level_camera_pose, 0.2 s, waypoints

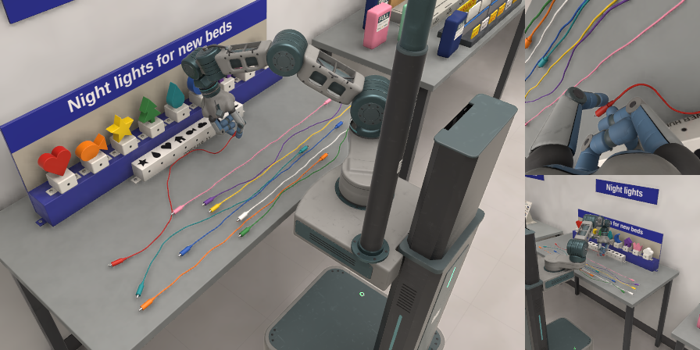R -99 1003 1301, 34 94 -4, -80 31 51, 3, tips 0 -23 156, -16 0 128, 0 -1 145, 22 0 96. Base. Camera 1056, 0 67 74, 100 0 0
R475751575534594496420531551003t500500500i500500500m500500500r500500500 B500500500

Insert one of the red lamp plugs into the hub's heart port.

R471751571532595503412528539000t500513493i499500499m500488490r501500502
